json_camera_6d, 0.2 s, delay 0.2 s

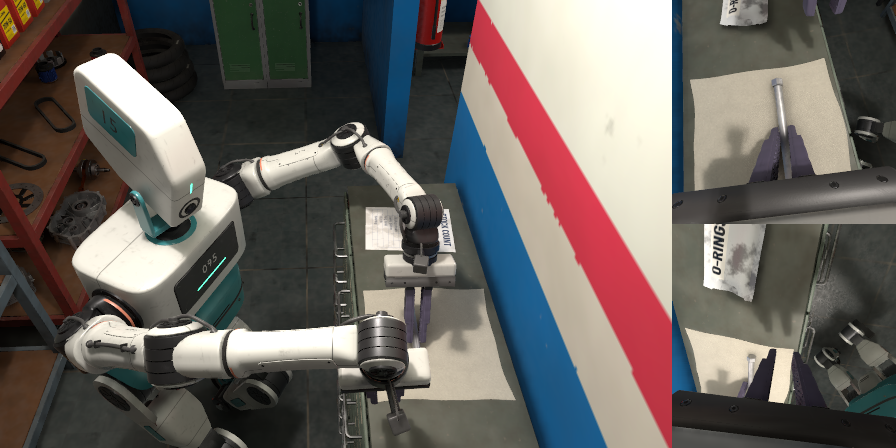R 83 286 892, 9 52 85, -99 9 6, 26. L 158 219 1054, 1 93 36, -100 1 -1, 15. Base. Camera 914, 0 -72 -70
{"right": {"position": [0.083, 0.286, 0.892], "rotation": [0.044, 0.852, -0.522, -0.995, 0.085, 0.056], "gripper": 0.026}, "left": {"position": [0.158, 0.219, 1.054], "rotation": [0.011, 0.365, -0.931, -1.000, 0.015, -0.006], "gripper": 0.015}, "base": [0.000, 0.000, 0.000]}

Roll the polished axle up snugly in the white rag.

{"right": {"position": [0.082, 0.286, 0.892], "rotation": [0.045, 0.851, -0.523, -0.995, 0.087, 0.056], "gripper": 0.026}, "left": {"position": [0.158, 0.214, 1.050], "rotation": [0.013, 0.362, -0.932, -1.000, 0.016, -0.008], "gripper": 0.026}, "base": [0.000, 0.000, 0.000]}
